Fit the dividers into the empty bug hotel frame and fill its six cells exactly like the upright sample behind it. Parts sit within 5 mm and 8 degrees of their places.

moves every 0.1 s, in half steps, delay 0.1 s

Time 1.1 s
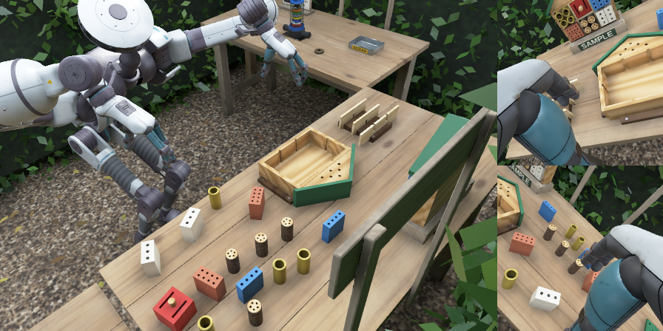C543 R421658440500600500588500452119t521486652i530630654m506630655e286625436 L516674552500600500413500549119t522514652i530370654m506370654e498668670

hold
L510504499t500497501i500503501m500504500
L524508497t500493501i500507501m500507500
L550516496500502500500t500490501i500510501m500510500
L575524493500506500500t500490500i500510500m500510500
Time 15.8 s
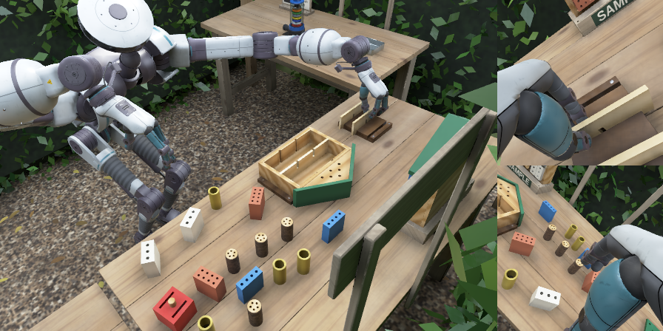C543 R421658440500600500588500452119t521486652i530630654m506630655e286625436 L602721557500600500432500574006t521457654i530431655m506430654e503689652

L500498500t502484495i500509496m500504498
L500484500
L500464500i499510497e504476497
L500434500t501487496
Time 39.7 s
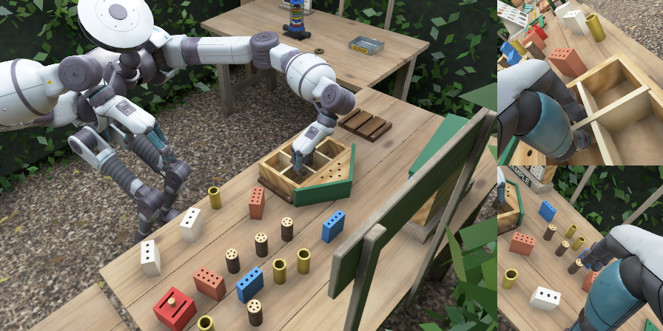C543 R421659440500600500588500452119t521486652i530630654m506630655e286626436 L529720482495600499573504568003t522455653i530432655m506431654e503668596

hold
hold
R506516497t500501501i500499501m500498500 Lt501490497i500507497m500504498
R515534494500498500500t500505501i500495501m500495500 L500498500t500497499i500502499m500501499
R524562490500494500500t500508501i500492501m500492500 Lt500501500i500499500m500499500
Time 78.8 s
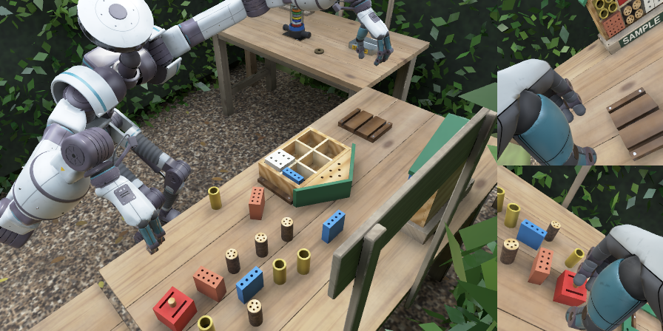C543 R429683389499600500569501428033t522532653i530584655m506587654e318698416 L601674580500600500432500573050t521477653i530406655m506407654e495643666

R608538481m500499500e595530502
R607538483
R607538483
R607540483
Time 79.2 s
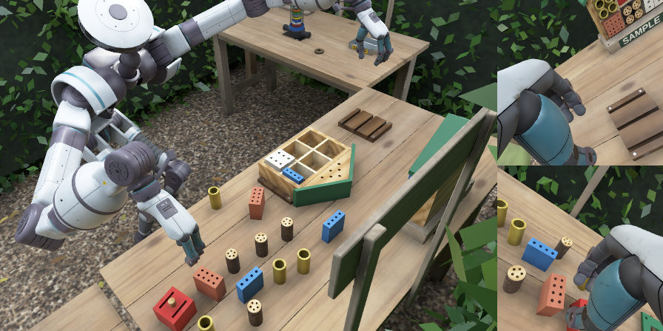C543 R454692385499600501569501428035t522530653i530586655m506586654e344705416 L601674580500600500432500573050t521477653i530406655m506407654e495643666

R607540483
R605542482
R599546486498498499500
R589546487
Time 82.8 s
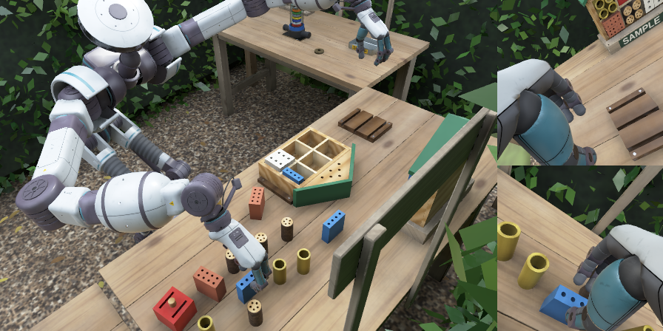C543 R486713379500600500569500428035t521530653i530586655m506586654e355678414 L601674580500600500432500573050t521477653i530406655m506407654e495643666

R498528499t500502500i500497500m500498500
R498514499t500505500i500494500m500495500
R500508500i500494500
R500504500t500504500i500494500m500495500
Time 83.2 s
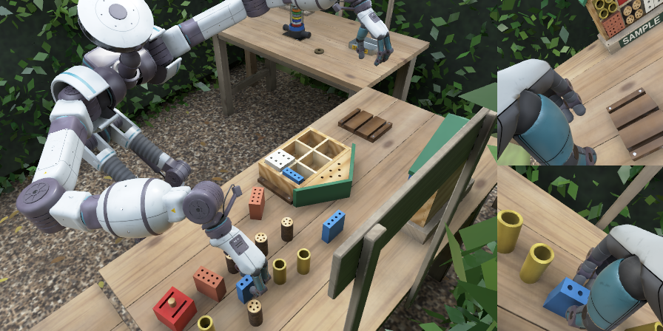C543 R486717379500600500569500428027t522534653i530581655m506582654e354679414 L601674580500600500432500573050t521477653i530406655m506407654e495643666

Rt500504500i500494500m500495500
Rt500504500i500494500m500495500
Rt500499500i500499500m500495500
Rt500508498i500494498m500498499
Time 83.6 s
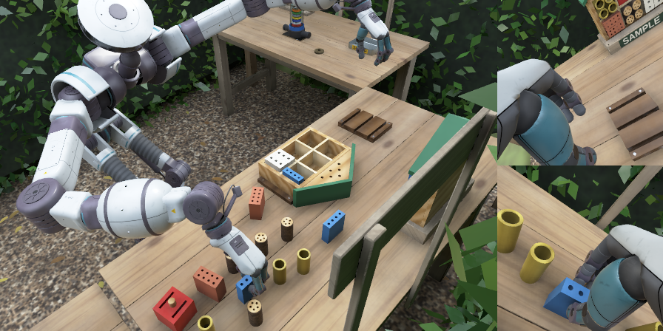C543 R486717379500600500569500428021t522535654i530576655m506577655e354679414 L601674580500600500432500573050t521477653i530406655m506407654e495643666

Rt501518495i500489496m500497498
R500502500t502526492i500485494m500495497
R500498500t503524492m500494497
R500484500i499484495m500492497
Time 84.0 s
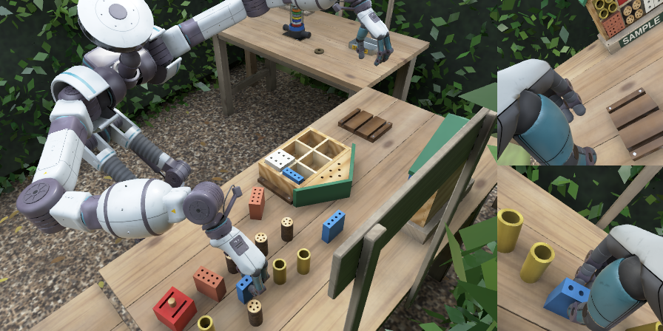C543 R486718379500600500569500428019t521537653i530575654m506577654e354679414 L601674580500600500432500573050t521477653i530406655m506407654e495643666

R500462500t503523493e504482500
R500432500e506470501
R501408503e512464502
R505404512500498500500e516464504
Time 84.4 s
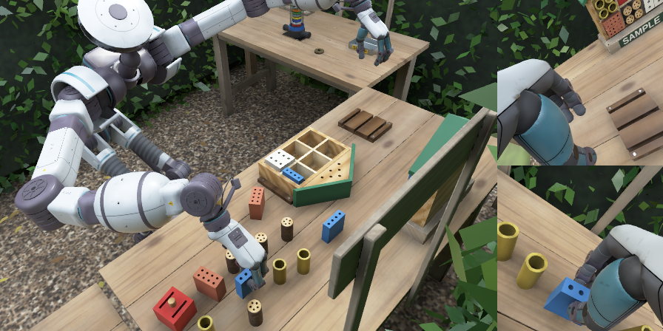C543 R486705379500600500569500428019t521538653i530576655m505577654e355674414 L601674580500600500432500573050t521477653i530406655m506407654e495643666

R512416527500494500500e518468505
R524440552500484500500
R531464572500472500500
R534484580500464500500
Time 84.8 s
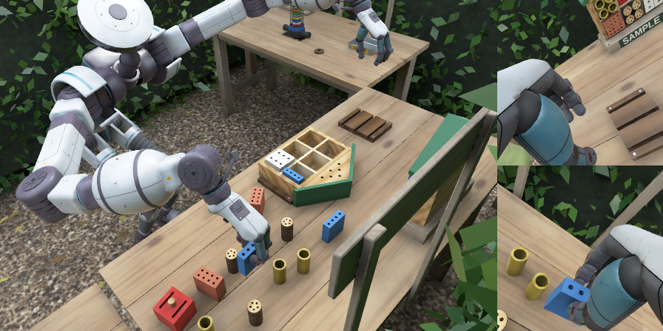C543 R489692387500600500575500434019t521538653i530576655m505577654e358670415 L601674580500600500432500573050t521477653i530406655m506407654e495643666

R534496580500462500500e519500503
R533500577500462500500e516500504
R531500576502462501500e522502505
R533500577502460501500e524506506
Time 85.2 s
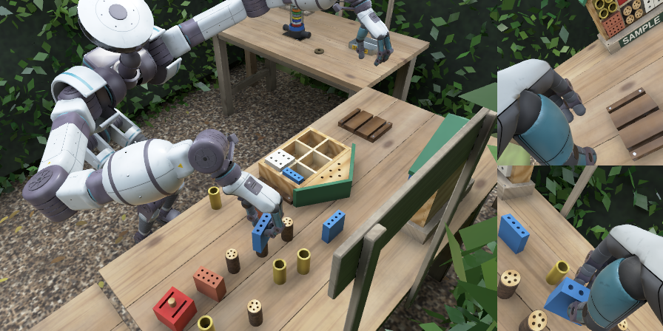C543 R496690403500600499590500457019t521538653i530576655m505577654e362670416 L601674580500600500432500573050t521477653i530406655m506407654e495643666

R533500577503460499500e530506507
R533500577501462498500e532506508
R533500577500462500500e531506510
R531502576502462501500e539508512
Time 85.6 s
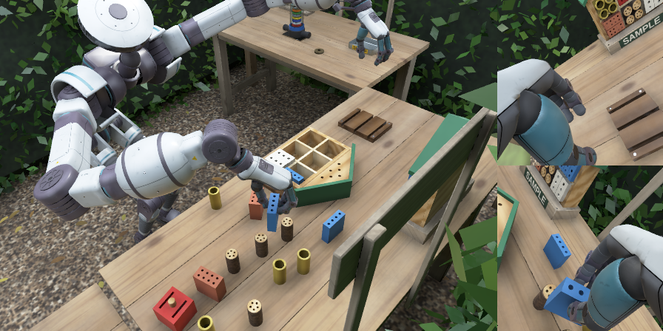C543 R504691420500600499599500485019t521538653i530576655m505577654e368671417 L601674580500600500432500573050t521477653i530406655m506407654e495643666

R533498577503462499500e541506513
R533500577502462501500e546504516
R533500577500460500500e545506518
R533498577501460498500
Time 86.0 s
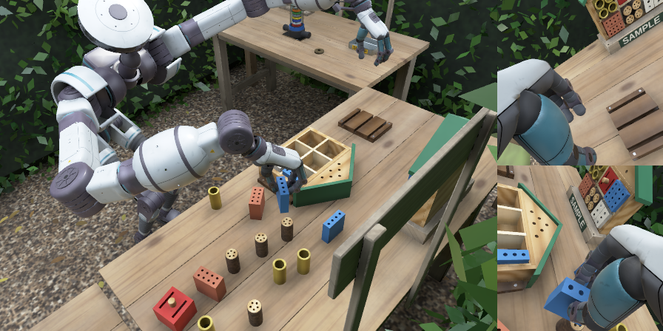C543 R511691437499600500599501514019t521538653i530576655m505577654e377672420 L601674580500600500432500573050t521477653i530406655m506407654e495644666

R531500576502462501500
R533502577502462501500
R533502577500462500500
R533500577500462500500e558500532
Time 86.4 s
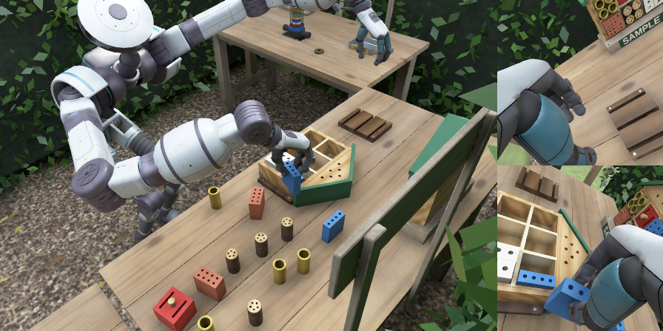C543 R519691455500600500589500545019t521538653i530576655m505577654e392674426 L601674580500600500432500573050t521477653i530406655m506407654e495643666

R532500579500462500500e561498535
R533502582500466500500e561500538
R534508580502470501500e556504540
R528508565502482501500
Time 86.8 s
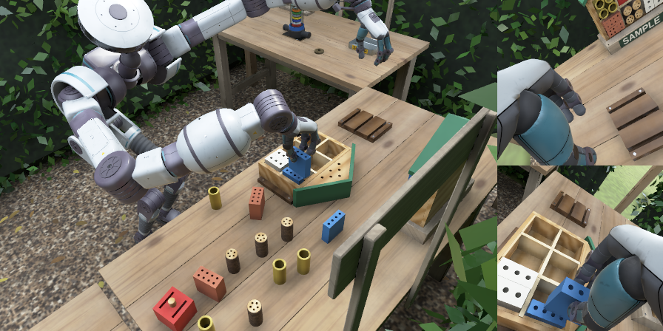C543 R525691470500600499577500564019t521538653i530576655m505577654e402674432 L601674580500600500432500573050t521477653i530406655m506407654e495643666

R519506545500492500500
R508504523
R502500505501500498500
hold
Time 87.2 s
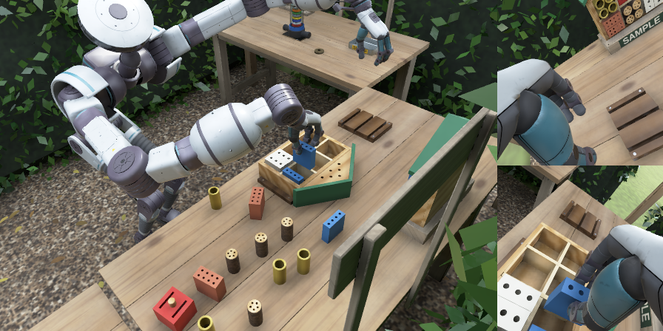C543 R529692479500600500572500569019t521538653i530576655m505577654e409675437 L601674580500600500432500573050t521477653i530406655m506407654e495643666

hold
R498510499503504499500
R496520498505506498500
R497526496
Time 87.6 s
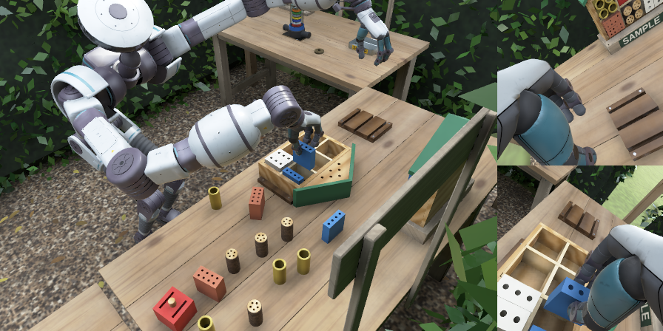C543 R528694478501600501574499568019t521538653i530576655m505577654e408675436 L601674580500600500432500573050t521477653i530406655m506407654e495643666

R500526500
R501528503
R500530500
R500536500e491514495
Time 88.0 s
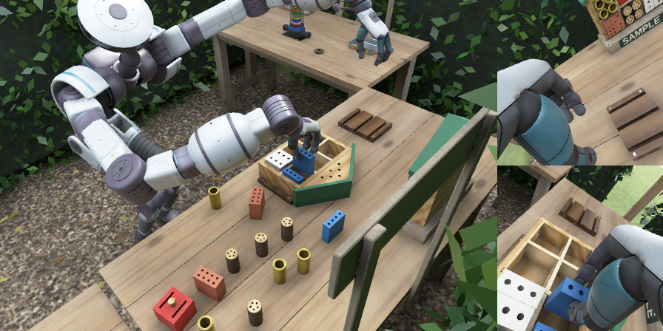C543 R528700478501600502574498567019t521538653i530576655m505577654e406680435 L601674580500600500432500573050t521477653i530406655m506407654e495643666

R502538501
R502542501
R502544501
R502536501
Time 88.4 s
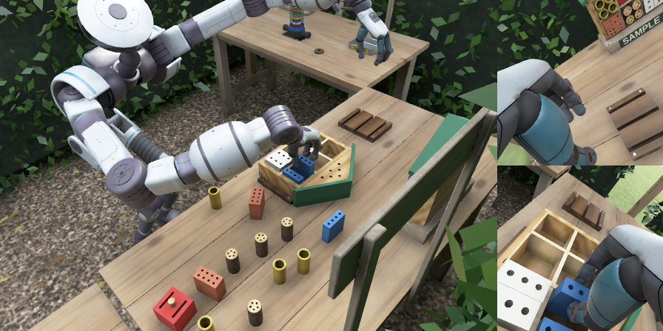C543 R529709478501600503574498567019t521538653i530576655m505577654e405685435 L601674580500600500432500573050t521477653i530406655m506407654e495643666

R502520501
hold
hold
hold
Rt502517495i500487495m501494498
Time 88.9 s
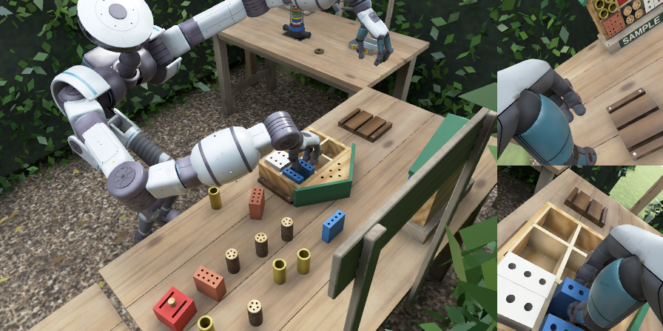C543 R529712479501600502574498567019t521538653i530576655m505577654e405686435 L601674580500600500432500573050t521477653i530406655m506407654e495643666

Rt501506499i500496499m500498500
Rt500499500i500501500m500501500
hold
R500498500i500501500
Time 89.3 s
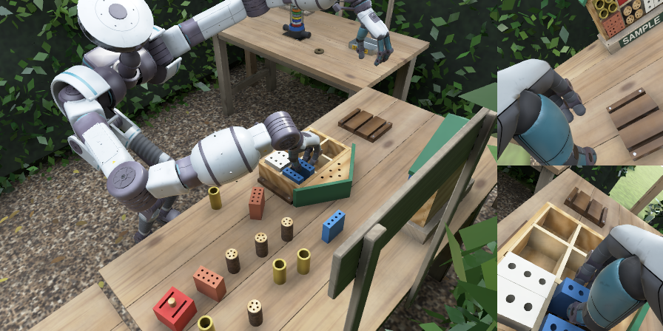C543 R529712479501600502574498567021t521536653i530577655m505578655e405686435 L601674580500600500432500573050t521477653i530406655m506407654e495643666

R500494500t500500499i500501500m500501500
R500482500t500498500i500503500m500503500
R499470497500502500500t500499500i500502500m500502500
R504462484500508500500t500496500i500505499m500504499e499476497
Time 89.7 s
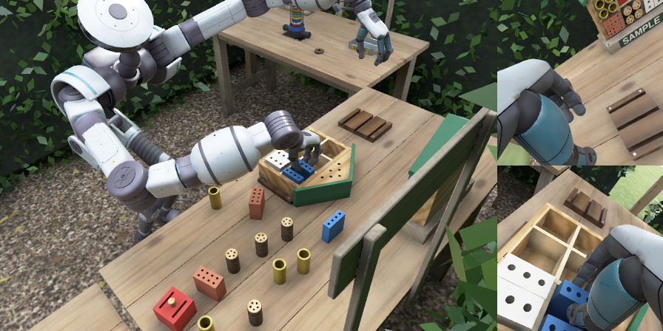C543 R529710479501600502574498567024t521535653i530579655m505580655e405686435 L601674580500600500432500573050t521477653i530406655m506407654e495643666

R511464467500514500500t500495500i500507499m500505500e497470496
R514476458500524500500t500497500i500505500
R515492456500534500500
R514500458498538499500
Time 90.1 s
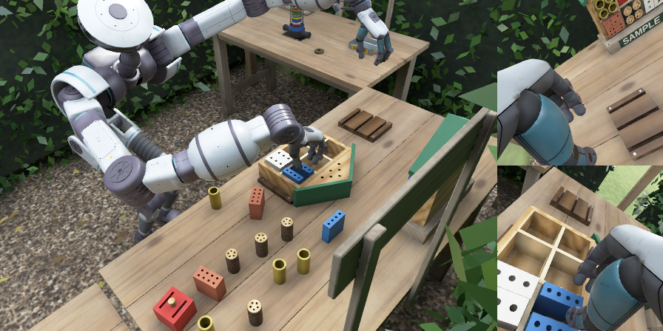C543 R531703473501600502581498559035t521530653i530585655m505585654e405680434 L601674580500600500432500573050t521477653i530406655m506407654e495643666

R516502458498538499500
R514500458497540501500
R514500458498540499500
R514500458498538499500e492480493
